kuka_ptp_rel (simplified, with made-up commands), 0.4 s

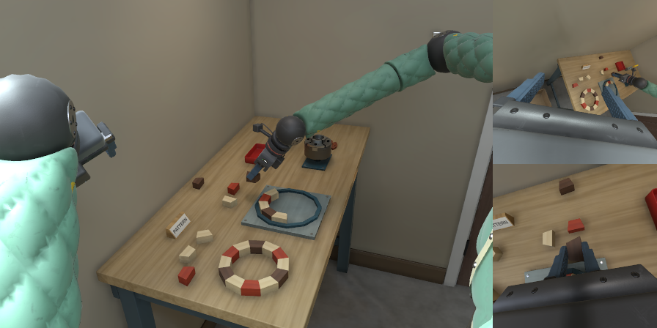R joints 74 66 -100 108 -137 43 56, 799 -400 909, 60 8 -80, 14 -99 1, 27. L joints 38 43 -11 127 -113 90 32, 711 255 1271, 57 -49 -66, -39 -87 31, 110. Torso joints 789. Base. Camera 227 547 1539, 47 -75 -47, -86 -51 -5

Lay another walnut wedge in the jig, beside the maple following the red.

R: PTP_REL {A1 2.18, A2 6.05, A3 -3.89, A4 2.60, A5 13.03, A6 -9.75, A7 -24.53}
R: GRIP(16.7)
L: PTP_REL {A1 -0.04, A2 -0.01, A3 -0.02, A4 -0.05, A5 -0.03, A6 -0.04, A7 -0.05}
